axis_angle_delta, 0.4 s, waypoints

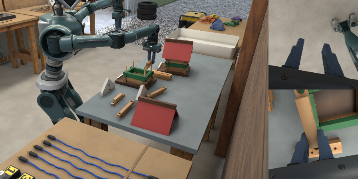R 581 -1 162, 0 -2 -100, -87 50 -1, 17. L 368 376 282, -1 0 -100, -50 -87 0, 35. Base. Camera 364 -1481 736, 7 88 -47, 100 -6 4

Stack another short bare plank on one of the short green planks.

right position: -0.4 0.1 -0.4; gripper: 0.0
left position: 0.0 0.0 0.0
base: 0.0 0.0 0.0
